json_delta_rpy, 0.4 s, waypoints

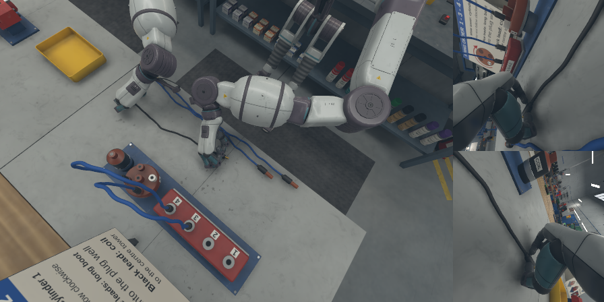R 852 -319 4, 1 -59 -81, 100 1 1, 10, tips 24 37 132, 26 82 134, 9 54 91. L 791 118 5, -15 58 -80, -96 -28 -2, 13, tips 24 -35 133, 26 -82 135, 9 -54 93. Base. Camera 994 231 719, -31 -16 -94, -64 77 8

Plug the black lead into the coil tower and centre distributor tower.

{"right": {"position": {"x": -0.1, "y": 0.3, "z": -1.9}, "rotation": {"roll": -0.2, "pitch": 0.6, "yaw": 0.2}, "grip": 0.00, "thumb": {"thumb_x": 1.3, "thumb_y": 9.6, "thumb_z": -3.5}, "index": {"index_x": 1.9, "index_y": -9.9, "index_z": -3.0}, "middle": {"middle_x": 0.0, "middle_y": -0.1, "middle_z": -6.3}}, "left": {"position": {"x": -0.1, "y": 0.0, "z": -3.0}, "rotation": {"roll": 0.1, "pitch": 0.6, "yaw": -0.1}, "grip": 0.06, "thumb": {"thumb_x": 0.0, "thumb_y": -4.0, "thumb_z": 0.0}, "index": {"index_x": 0.0, "index_y": 5.1, "index_z": 0.1}, "middle": {"middle_x": 0.0, "middle_y": -0.1, "middle_z": -0.6}}, "base": {"forward": 0.1, "left": -0.2, "turn_left": 0.0}}
